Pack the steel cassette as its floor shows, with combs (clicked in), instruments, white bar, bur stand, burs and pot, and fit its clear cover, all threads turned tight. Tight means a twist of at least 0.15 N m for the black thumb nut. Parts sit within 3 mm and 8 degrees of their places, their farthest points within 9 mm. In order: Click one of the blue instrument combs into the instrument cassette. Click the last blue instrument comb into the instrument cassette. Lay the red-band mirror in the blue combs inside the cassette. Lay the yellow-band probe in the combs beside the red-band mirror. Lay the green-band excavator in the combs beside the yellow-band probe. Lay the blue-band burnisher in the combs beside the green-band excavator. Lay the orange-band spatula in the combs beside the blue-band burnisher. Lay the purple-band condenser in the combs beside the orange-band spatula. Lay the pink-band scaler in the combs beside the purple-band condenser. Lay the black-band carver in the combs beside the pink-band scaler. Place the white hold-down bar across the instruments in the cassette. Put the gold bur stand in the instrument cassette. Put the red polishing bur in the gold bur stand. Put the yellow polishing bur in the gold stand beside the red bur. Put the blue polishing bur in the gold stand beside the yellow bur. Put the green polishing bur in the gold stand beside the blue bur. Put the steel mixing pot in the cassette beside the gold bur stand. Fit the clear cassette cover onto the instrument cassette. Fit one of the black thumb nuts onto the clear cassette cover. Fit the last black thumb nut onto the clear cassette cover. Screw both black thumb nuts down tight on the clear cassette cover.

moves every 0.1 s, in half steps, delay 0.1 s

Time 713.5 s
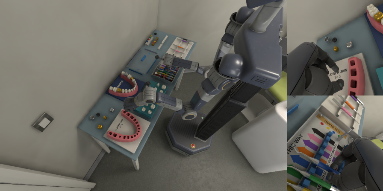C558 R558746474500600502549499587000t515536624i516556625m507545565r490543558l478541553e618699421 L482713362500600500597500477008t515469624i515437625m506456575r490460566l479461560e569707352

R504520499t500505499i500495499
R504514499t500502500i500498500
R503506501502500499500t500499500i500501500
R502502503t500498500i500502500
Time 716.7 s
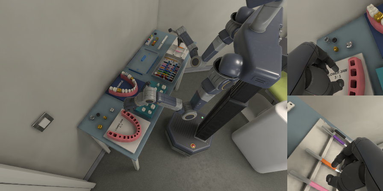C558 R591736545500600500550500587007t515531625i515562625m506543574r490540566l478539559e604700447 L482713363500600500597500477008t515469624i515437625m506456575r490460566l479461560e569707352

R515520533501500502500
R506512513
R502504503
hold
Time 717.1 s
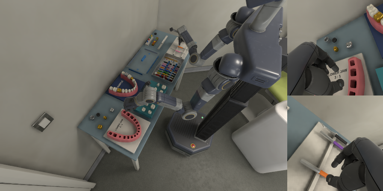C558 R593740552500600500550500587007t515531625i515562625m506543574r490540566l478539559e602699453 L482713363500600500597500477008t515469624i515437625m506456575r490460566l479461560e569707352

hold
hold
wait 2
R501500497
hold
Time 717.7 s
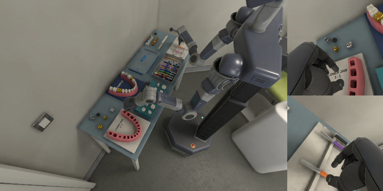C558 R593740552500600500550500587007t515531625i515562625m506543574r490540566l478539559e602699453 L482713363500600500597500477008t515469624i515437625m506456575r490460566l479461560e569707352

hold
hold
R504516499
R506532498499502498500
R506540498
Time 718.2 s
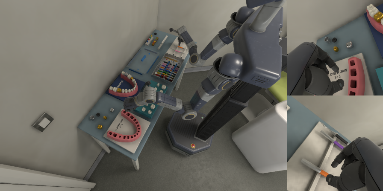C558 R593741551500600500550500587007t515531625i515562625m506543574r490540566l478539559e603700453 L482713363500600500597500477008t515469624i515437625m506456575r490460566l479461560e569707352

R504538499t500505500i500496500
R504524499
R504510499t500503499i500498499
Rt501508498i501494498m500500498r500500498l501501498
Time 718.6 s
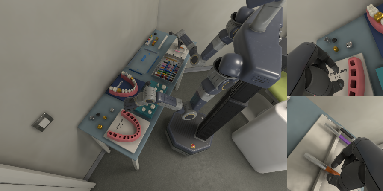C558 R594749551501600500550500586002t515534625i516560625m506543574r490540566l478539559e605701453 L482713363500600500597500477008t515469624i515437625m506456575r490460566l479461560e569707352

Rt500503499i500498500m500500499r500499500l501501500
Rt501507498i501494499m500500498r500500499l501501499
R500496500m500500497r500500497l500500497
R500486500i501493498m500500497l500500497
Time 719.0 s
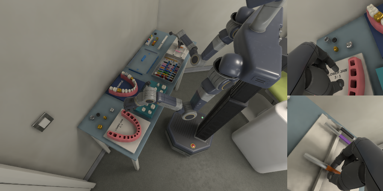C558 R594749551501600500550500586000t515537624i516558625m506543573r490540565l479539559e605701453 L482713363500600500597500477008t515469624i515437625m506456575r490460566l479461560e569707352

R502476499m500500497r500500497
R502470499m500500497r500500497l500501498
R502472499i501494498m500500497l500501498
R503482501
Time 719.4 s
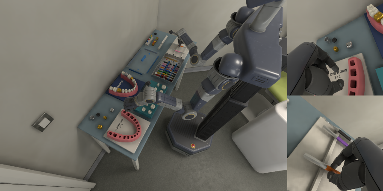C558 R594745551501600500550500586000t515537624i516557625m506544569r490540561l479540555e604701453 L482713363500600500597500477008t515469624i515437625m506456575r490460566l479461560e569707352

Rm500500497r500501498l500501498
hold
hold
R499496491500492500500t500506498m500501499r500501499
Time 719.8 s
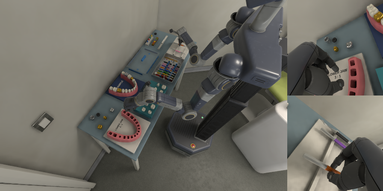C558 R594743551501600500550500586000t515537624i516557625m506544566r490541558l478541553e604700453 L482713363500600500597500477008t515469624i515437625m506456575r490460566l479461560e569707352

R495492482498480501500
R488488467498460501500
R481486455498444501500e560528464
R479482447500434500500e578532469
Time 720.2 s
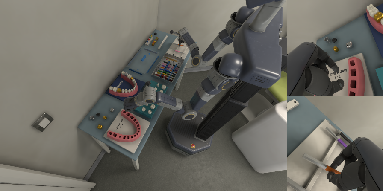C558 R592742547500600499536501593000t515537624i516557625m506545565r490542558l478541552e609703449 L482713363500600500597500477008t515469624i515437625m506456575r490460566l479461560e569707352

R476482444499428503500e594532482
R474482440498426501500
R474482440498426501500
R474484440497426502500
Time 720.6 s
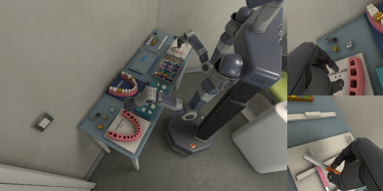C558 R587738535501600499483501599000t515537624i516557625m506545565r490542558l478541552e629710445 L482713362500600500597500477008t515469624i515437625m506456575r490460566l479461560e569707352

R474484440497424502500
R476484439497424502500
R476486439498426501500
R474490440499426503500
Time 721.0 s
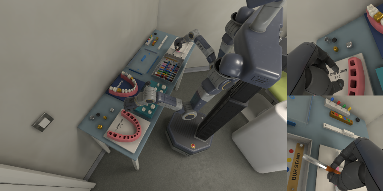C558 R581734522501600499432501574000t515537624i516557625m506545565r490542558l478541552e644712449 L482713363500600500597500477008t515469624i515437625m506456575r490460566l479461560e569707352

R474492440498426504500
R474494440497426502500
R474498440498426501500
R474500440498424501500e435492493
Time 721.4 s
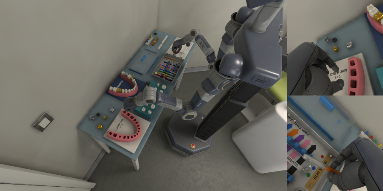C558 R574732509500600498403501526000t515537624i516557625m506545565r490542558l478541552e640711448 L482713363500600500597500477008t515469624i515437625m506456575r490460566l479461560e569707352

R475502442499424503500e435490496
R475510442499426503500e447490500
R477518441499426503500e456492506
R475524442499426503500
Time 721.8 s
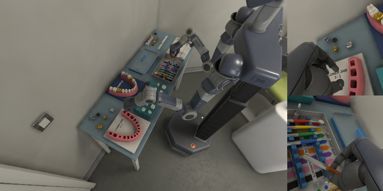C558 R568733496500600498405499469000t515537624i516557625m506545565r490542558l478541552e628710447 L482713363500600500597500477008t515469624i515437625m506456575r490460566l479461560e569707352

R475530442499428503500
R480532449500436500500
R485532460500448500500
R490526475499468503500
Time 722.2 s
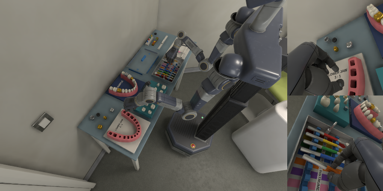C558 R563740483500600498434498425000t515537624i516557625m506545565r490542558l478541552e621708449 L482713363500600500597500477008t515469624i515437625m506456575r490460566l479461560e569707352

R497520488499484503500
R501510494
hold
hold
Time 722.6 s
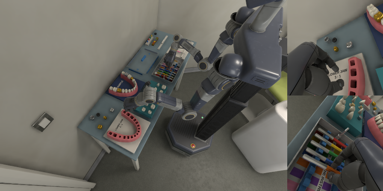C558 R561744479499600497447497415000t515537624i516557625m506545565r490542558l478541552e620708450 L482713362500600500597500477008t515469624i515437625m506456575r490460566l479461560e569707352

R503498501500500500500
R501500502
R500508500501502502500
R502516499501506504500t502506499m500500499
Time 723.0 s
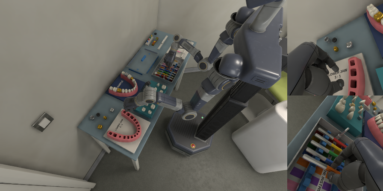C558 R561745479499600498447498415000t515537624i516557625m506545565r490542558l478541552e621708450 L482713363500600500597500477008t515469624i515437625m506456575r490460566l479461560e569707352

R502520499501506504500
R502520499502504503500t501504499i501495498
R502514499t499502499i500498499m500500501
R502508499t499499499i500501500m500500501
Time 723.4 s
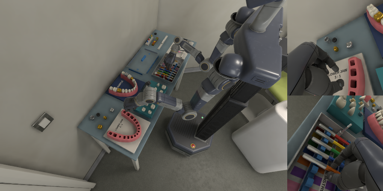C558 R561749479497600499444497417000t516536624i516557625m506545564r490542558l478541552e624709449 L482713362500600500597500477008t515469624i515437625m506456575r490460566l479461560e569707352

R503502501t500498499i500502500
Rt500498500i500503500
R502498503
hold
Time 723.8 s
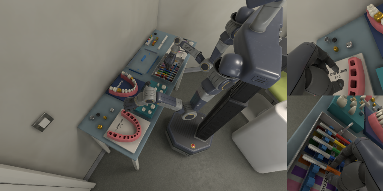C558 R561750479497600499444497417003t515534624i516560625m506545565r490542558l478541552e624709449 L482713363500600500597500477008t515469624i515437625m506456575r490460566l479461560e569707352

R503498501t500499500m500500502r500499504l500499502
Rt500499500m500499506l501497503
Rt500498500i499501500m500499506l501498503
Rm500500504r500500502l501499503
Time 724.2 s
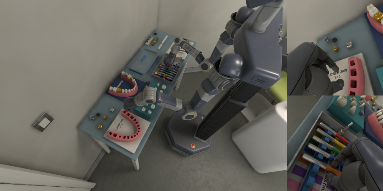C558 R561750480497600499444497417004t515533624i516561625m506544569r490541561l479539555e624709449 L482713363500600500597500477008t515469624i515437625m506456575r490460566l479461560e569707352

R503498501m500500502r500500502l500500502
R503490501m500500502r500500502l500500502
R504478502500502500500r500500502l500500502
R507462510500512500500m500500502r500500502
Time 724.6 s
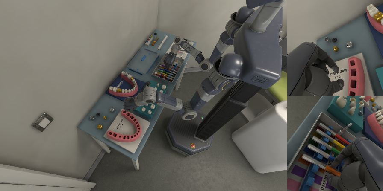C558 R561748480497600499444497417006t515532624i515562625m507544572r490541564l479539558e624709449 L482713363500600500597500477008t515469624i515437625m506456575r490460566l479461560e569707352

R513452523498522501500r500500502l500500502e491496497
R524448542497538499500
R530450559499556498500
R538460571498566497500
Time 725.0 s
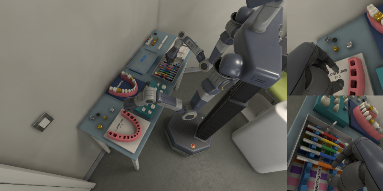C558 R565736489497600499422497437006t515532624i515562625m507544574r490541566l478539560e624709449 L482713362500600500597500477008t515469624i515437625m506456575r490460566l479461560e569707352

R539470575497570499500
R538482578499572498500
R540492577499572498500e514504495
R540498577499574498500
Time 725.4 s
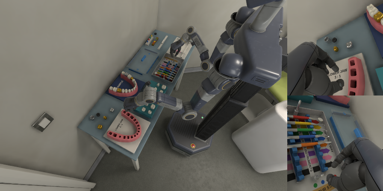C558 R572732503497600499402497480006t515532624i515562625m507544574r490541566l478539560e627710449 L482713363500600500597500477008t515469624i515437625m506456575r490460566l479461560e569707352

R539500575499574498500
R537500576499572498500
R540500577501572497500
R540500577501572497500e478494496
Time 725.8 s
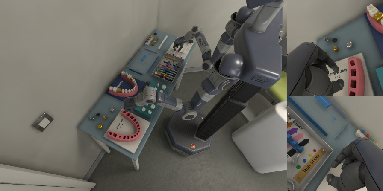C558 R580732520498600498406498535006t515532624i515562625m507544574r490541566l478539560e629710448 L482713363500600500597500477008t515469624i515437625m506456575r490460566l479461560e569707352

R537500576499572498500e459490496
R537502576499572498500e448486501
R537502576501574497500e438482505
R537502576501574497500e430476511
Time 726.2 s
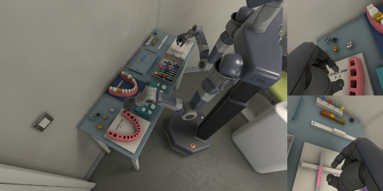C558 R589732538498600498439500579006t515532624i515562625m507544574r490541566l478539560e621708448 L482713363500600500597500477008t515469624i515437625m506456575r490460566l479461560e569707352

R537504576501572497500e425468522
R538508578501572497500e424462530
R538510578501574497500e426456540
R537512576501574497500e434452552
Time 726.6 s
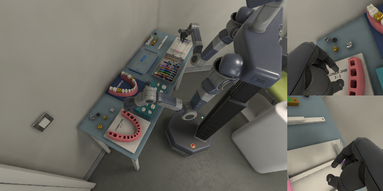C558 R598734557499600499498501600006t515532624i515562625m507544574r490541566l478539560e602699456 L482713363500600500597500477008t515469624i515437625m506456575r490460566l479461560e569707352

R536512575501570497500e445452561
R531516568503562498500e462458565
R525518555503550498500
R517516537502534499500
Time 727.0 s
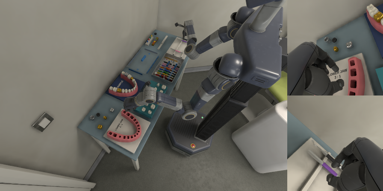C558 R605738570499600500540501592006t515532624i515562625m507544574r490541566l478539560e594692466 L482713363500600500597500477008t515469624i515437625m506456575r490460566l479461560e569707352

R511512519502518499500
hold
R500500500500502500500
hold
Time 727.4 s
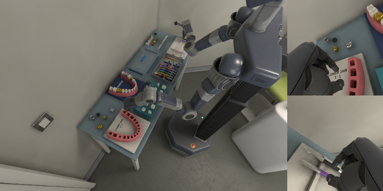C558 R606740574500600500551500586006t515532624i515562625m507544574r490541566l478539560e593689472 L482713363500600500597500477008t515469624i515437625m506456575r490460566l479461560e569707352

hold
R506518498
R508534497
R508540497500498500500
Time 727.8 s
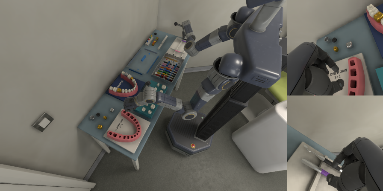C558 R607743574500600500551500586006t515532624i515562625m507544574r490541566l478539560e593689472 L482713363500600500597500477008t515469624i515437625m506456575r490460566l479461560e569707352

R504536499t500503500i500497500
R503526498t500504500
R502510499500500500500i500497500
Rt501503499i501497499l500500499
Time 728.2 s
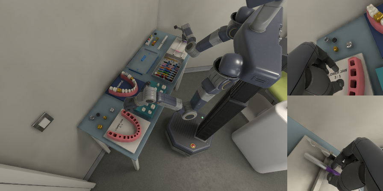C558 R607749574500600500550500586002t515535624i516559625m507544574r490541566l478539560e596692472 L482713363500600500597500477008t515469624i515437625m506456575r490460566l479461560e569707352

Rt500501500i500499500l501500500
Rt500502499i500498499
R502496499t501506499i501495499m500500497r500500497l500501498
R502486499l500500497
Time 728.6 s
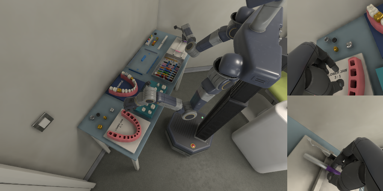C558 R607749574500600500550500586000t515536624i516558625m507544574r490541566l479539560e596692472 L482713363500600500597500477008t515469624i515437625m506456575r490460566l479461560e569707352

R502476499m500500497
R502470499i500494498m500500497r500500497l501501498
R502470499t500505498m500500497l501501498
R502480499m500500497r500500497l500501498
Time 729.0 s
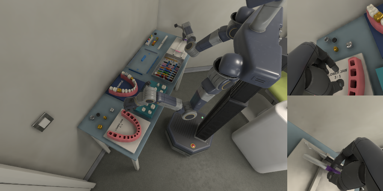C558 R607744574500600500550500586000t515537624i516558625m507544570r490541562l479540556e595691472 L482713363500600500597500477008t515469624i515437625m506456575r490460566l479461560e569707352

Rt500506498i501494498m500500497r499500497l500500498
hold
R502500499m500500497r500501498l500501498
hold
R499496491500492500500e494498492
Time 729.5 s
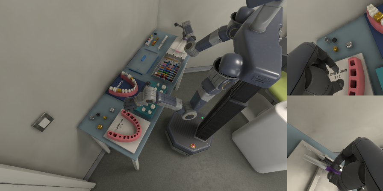C558 R607743574500600500550500586000t515537624i516557625m507544566r490541559l479540553e595691472 L482713363500600500597500477008t515469624i515437625m506456575r490460566l479461560e569707352

R492490481500482500500
R483486463500464500500
R477484445499448498500
R471482433500436500500
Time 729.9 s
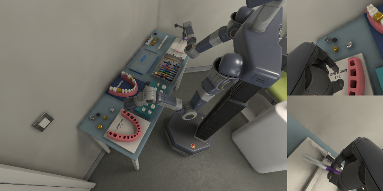C558 R605741570500600500537500593000t515537624i516557625m507544565r490541558l479541552e595692467 L482713363500600500597500477008t515469624i515437625m506456575r490460566l479461560e569707352

R468482428498428501500
R466482424498424501500
R464484425498424501500
R464488425498424501500
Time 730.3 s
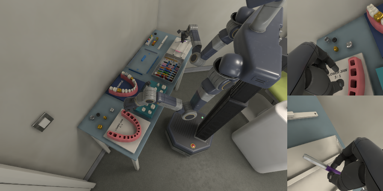C558 R598737554501600500485500599000t515537624i516557625m507544565r490541558l479541552e606702453 L482713362500600500597500477008t515469624i515437625m506456575r490460566l479461560e569707352

R464490425498424501500e559524484
R464490425496426501500
R466490424496426501500
R466490424497424502500
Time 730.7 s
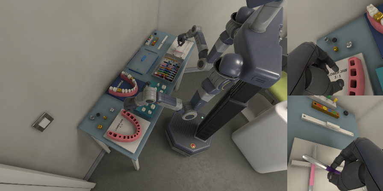C558 R590735538501600500434501575000t515537624i516557625m507544565r490541558l479541552e620708449 L482713363500600500597500477008t515469624i515437625m506456575r490460566l479461560e569707352

R466492424497424502500
R466494424496426501500
R465494423496426501500e486496507
R466496424496424501500e478494507
